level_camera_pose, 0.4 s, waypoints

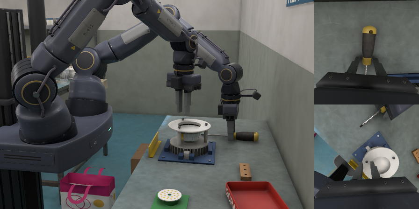R 86 287 1084, 0 100 0, 70 0 -71, 22. L 267 400 1154, 6 100 -2, -29 0 -96, 44. Base. Camera 415, 0 24 97, 100 0 0
R521572521500600500570500429022 L567600539506600498471500404044 B500500500

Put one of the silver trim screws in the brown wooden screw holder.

L566590539
